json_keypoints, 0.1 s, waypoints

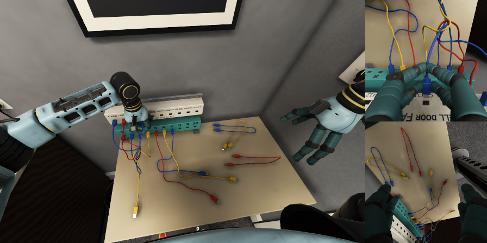R 282 -369 1120, 6 17 -98, -93 36 1, 112, tips 19 -66 131, 19 66 131, -19 66 131, -19 -66 131. L 500 96 980, 5 0 -100, 2 100 0, 0, tips 18 5 131, 19 -5 132, -19 -11 130, -19 14 130. Base. Camera 128 -14 1449, 63 -11 -77, -17 -99 0
{"right": {"points": [275.1, -389.2, 1238.6, 343.5, -393.0, 1120.1, 220.7, -345.4, 1120.8], "thumb": [19.0, -65.6, 130.8], "index": [18.6, 66.0, 131.1], "middle": [-18.6, 66.0, 130.9], "ring": [-18.6, -66.1, 131.1]}, "left": {"points": [494.3, 96.1, 1100.2, 500.0, 105.8, 980.4, 499.6, 85.8, 980.4], "thumb": [18.2, 5.2, 130.6], "index": [18.6, -4.8, 131.6], "middle": [-18.6, -11.5, 130.0], "ring": [-18.6, 13.8, 130.3]}, "base": [0.0, 0.0, 0.000]}

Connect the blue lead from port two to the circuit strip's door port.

{"right": {"points": [274.9, -389.2, 1238.2, 343.3, -392.9, 1119.7, 220.6, -345.1, 1120.6], "thumb": [19.0, -65.7, 130.7], "index": [18.6, 65.8, 131.0], "middle": [-18.6, 66.2, 130.8], "ring": [-18.6, -65.8, 130.9]}, "left": {"points": [492.9, 95.2, 1096.4, 509.7, 104.8, 977.5, 509.5, 84.0, 977.7], "thumb": [18.3, -22.6, 112.0], "index": [18.6, 35.2, 98.4], "middle": [-18.6, 25.5, 104.3], "ring": [-18.6, -23.8, 104.4]}, "base": [0.0, 0.5, 0.000]}
